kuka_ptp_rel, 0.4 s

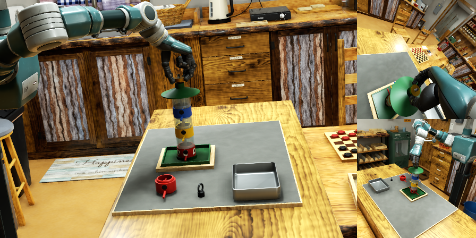R joints 118 36 -110 100 -88 51 -148, 581 -19 272, 0 1 -100, 83 56 0, 27, tips 14 26 124, 24 68 125, 6 67 125, -10 40 59, -22 40 53. Torso joints 730. Base. Camera 790 -1610 644, -13 95 -30, 99 11 -10

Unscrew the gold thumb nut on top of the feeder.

PTP_REL {A1 5.77, A2 -10.10, A3 -5.78, A4 1.36, A5 -10.18, A6 16.44, A7 48.46}
GRIP(31.9)
SET_thumb({thumb_x -0.8, thumb_y -3.2, thumb_z 0.2})
SET_index({index_x 0.0, index_y 3.0, index_z 0.1})
SET_middle({middle_x 0.0, middle_y 2.7, middle_z -0.2})
